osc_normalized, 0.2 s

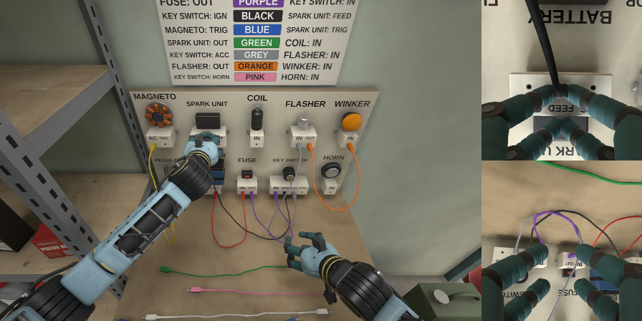R 444 -149 940, 74 27 -61, -34 94 0, 23, tips 19 -19 131, 19 20 132, -19 20 131, -19 -19 131. L 668 98 1111, 96 -1 -27, 1 100 -1, 4, tips 19 9 129, 19 -11 129, -19 -5 131, -19 4 132. Base. Head 0 41. Camera 129 -1 1501, 76 0 -65, 0 -100 0

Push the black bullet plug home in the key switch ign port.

[0.003, -0.019, 0.033, 0.000, -0.008, -0.167, 0.59, 0.000, 0.000, 0.000, 0.000, 0.000, 0.000, 0.000, 0.000, 0.000, 0.000, 0.000, 0.000, -0.034, -0.008, 0.007, 0.000, 0.000, 0.000, 1.00, 0.005, 0.147, 0.122, 0.000, -0.183, 0.201, 0.000, -0.186, 0.255, 0.000, 0.186, 0.275, 0.000, 0.000, 0.000, 0.000, 0.000]
